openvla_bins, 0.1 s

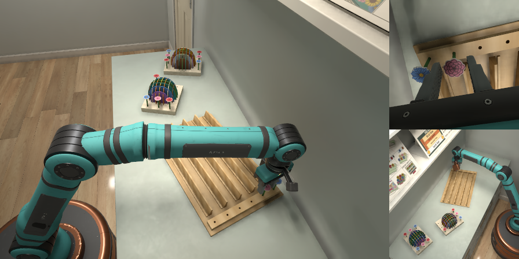R 241 193 817, -3 70 71, -87 33 -36, 40. Base. Camera 792, 2 -70 -71

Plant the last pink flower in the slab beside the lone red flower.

128 128 128 128 129 128 86 128 128 128
